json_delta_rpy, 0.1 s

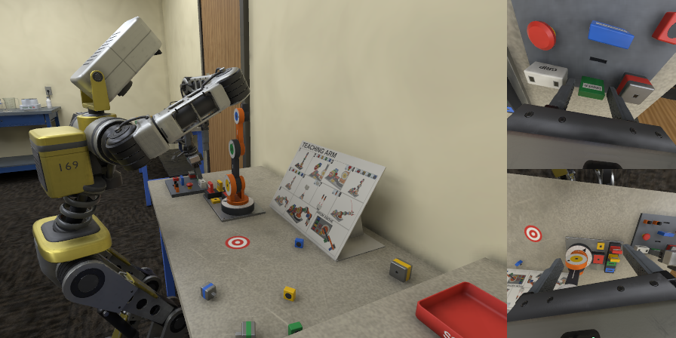R 353 -22 1015, 0 0 -100, 0 100 0, 110. L 521 255 784, 23 -8 -97, 32 95 0, 60. Base. Camera -201 -947 1242, 64 71 -29, 74 -67 -1

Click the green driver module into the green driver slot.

{"left": {"position": {"x": -0.5, "y": -0.1, "z": -0.4}, "grip": 0.18}}
